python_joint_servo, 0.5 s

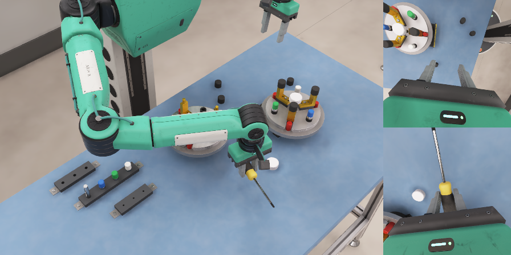R joints 79 28 -84 86 -98 88 -109, 650 -112 59, 1 5 -100, -25 -97 -5, 31. L joints 112 60 -94 131 -70 87 -18, 412 217 237, 0 -13 -99, -100 0 0, 56. Torso joints 625. Base. Camera 1135 -740 1116, -50 43 -75, 66 75 0
right.servo_j([1.384, 0.495, -1.462, 1.499, -1.718, 1.532, -1.899])
right.gripper.move(0.031)
left.servo_j([1.950, 1.051, -1.643, 2.295, -1.223, 1.510, -0.320])
left.gripper.move(0.056)
torso.move(0.625)
base.move(0.000, 0.000, 0.000)

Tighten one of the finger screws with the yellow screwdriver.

right.servo_j([1.404, 0.590, -1.272, 1.782, -1.519, 1.440, -1.109])
right.gripper.move(0.000)
left.servo_j([1.983, 0.976, -1.478, 2.038, -0.944, 1.355, -0.432])
torso.move(0.622)
